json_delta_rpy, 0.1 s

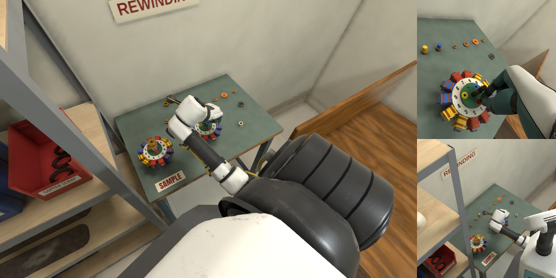R 390 -396 926, 3 -3 -100, 20 -98 3, 0, tips 11 45 123, 17 52 125, 7 45 63, -10 43 56, -22 42 51. Base. Head -45 55. Camera 41 -54 1528, 40 -40 -82, -71 -71 0

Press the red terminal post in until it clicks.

{"arm": {"position": {"x": 0.1, "y": 0.8, "z": 2.7}, "rotation": {"roll": 0.7, "pitch": 1.3, "yaw": -0.1}}}
